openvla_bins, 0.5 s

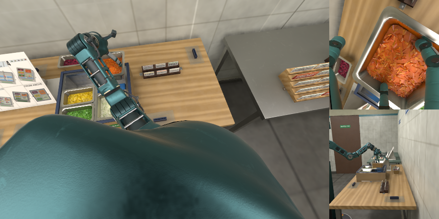R -291 -258 711, -2 10 100, 10 99 -9, 135, tips 0 -84 152, 62 36 157, -63 36 157. Base. Camera 782, 0 -41 -91

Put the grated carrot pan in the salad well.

116 143 150 127 123 118 255 128 128 128 128 128 128 128 128 128 128 128 128
